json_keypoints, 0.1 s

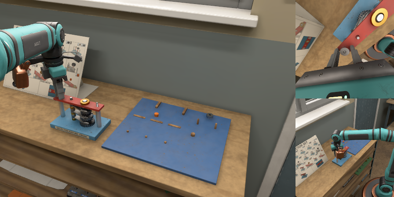R 591 64 127, 1 0 -100, -78 -63 0, 35. Base. Camera -205 -327 619, 85 6 -52, 9 -100 3
{"arm": {"points": [589.9, 63.7, 247.3, 611.9, 81.0, 127.4, 569.2, 46.5, 127.2]}, "base": [0.0, 0.0, 0.000]}

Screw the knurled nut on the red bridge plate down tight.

{"arm": {"points": [591.2, 63.9, 247.3, 599.9, 89.6, 127.2, 581.5, 37.9, 127.4]}, "base": [0.1, 0.0, 0.000]}
